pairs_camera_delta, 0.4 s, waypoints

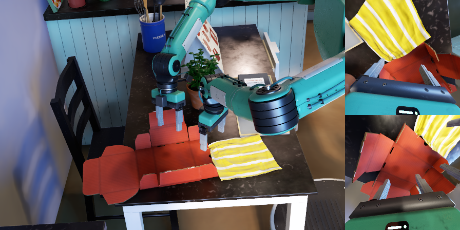R -9 33 1592, 5 94 35, 75 19 -63, 73. L 132 74 1557, 2 78 63, -58 52 -63, 100. Base. Camera 1043, -8 -83 -56

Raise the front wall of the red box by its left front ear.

R: position x=+6 y=+29 z=-1 rotation rx=-7.5 ry=-22.3 rz=-9.1 | L: position x=+94 y=+5 z=+21 rotation rx=-3.7 ry=-19.8 rz=-16.8 | base forward=+0 left=+0 turn_left=+0.0
